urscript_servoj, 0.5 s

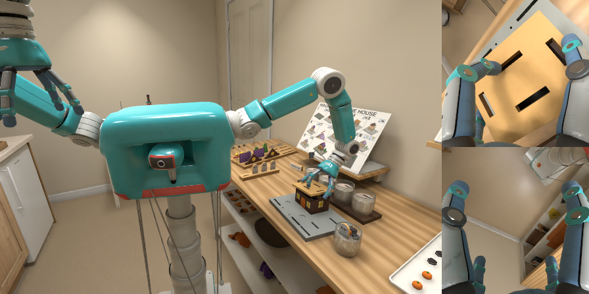R joints 131 62 -82 88 -48 110 151, 371 -195 531, 0 0 -100, 0 100 0, 126, tips 0 -73 123, 72 0 123, 0 72 123, -72 0 123. L joints -29 124 -66 101 17 61 88, 50 557 104, 9 -63 -77, -99 -17 2, 126, tips 0 72 123, 31 0 123, 0 -67 123, -98 0 107. Torso joints 468. Base. Camera 840 103 598, -94 9 -33, 11 99 -5
servoj([2.2847, 1.0773, -1.4251, 1.5330, -0.8342, 1.9254, 2.6334]) # right
rq_move(0) # right
set_thumb([0.000, -0.073, 0.123]) # right
set_index([0.072, 0.000, 0.123]) # right
set_middle([0.000, 0.072, 0.123]) # right
set_ring([-0.072, 0.000, 0.123]) # right
servoj([-0.5037, 2.1585, -1.1536, 1.7629, 0.2977, 1.0714, 1.5320]) # left
rq_move(1) # left
set_thumb([0.000, 0.072, 0.123]) # left
set_index([0.031, 0.000, 0.123]) # left
set_middle([0.000, -0.067, 0.123]) # left
set_ring([-0.098, 0.000, 0.107]) # left
set_torso([0.468])
set_base([0.000, 0.000, 0.0000])

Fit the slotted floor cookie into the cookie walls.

servoj([-0.4969, 2.1544, -1.1644, 1.7665, 0.3141, 1.0647, 1.5018]) # left
rq_move(6) # left
set_thumb([0.000, 0.070, 0.123]) # left
set_ring([-0.098, 0.000, 0.106]) # left
